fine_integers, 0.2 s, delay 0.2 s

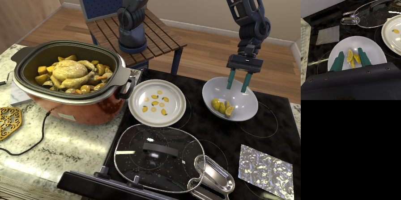R 862 24 149, 50 -54 -68, -75 -66 -4, 44. Camera 1030 -493 629, -48 32 -82, 51 86 4
86241,2411,14869,23845,-11131,10748,4358

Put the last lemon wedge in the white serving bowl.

80943,1957,20292,23928,-10468,10614,4358
